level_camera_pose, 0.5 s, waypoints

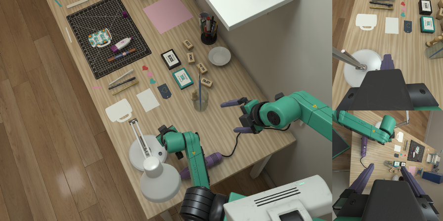R 110 1001 422, -47 82 31, -43 -53 73, 80. L -144 1316 512, -27 79 54, 82 -10 56, 0. Camera 1423, -9 91 41, 100 10 0
R528750355453582531457447573080 L464829378473579554582490556000

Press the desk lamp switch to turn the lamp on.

L459837359474594524567500574000
